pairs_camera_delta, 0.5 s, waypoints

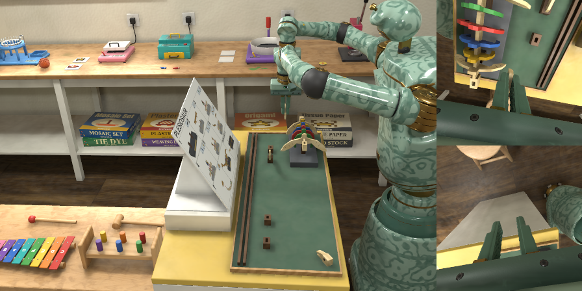R 293 -296 2010, 5 87 49, 99 1 -13, 24. L 252 -131 1769, 5 86 51, -99 -1 12, 5. Base. Camera 927, -5 -87 -49

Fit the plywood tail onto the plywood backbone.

R: position x=+0 y=+0 z=+0 | L: position x=+70 y=-16 z=+48 rotation rx=+1.2 ry=+0.2 rz=-0.6 grip=-5 | base forward=+0 left=+0 turn_left=+0.0
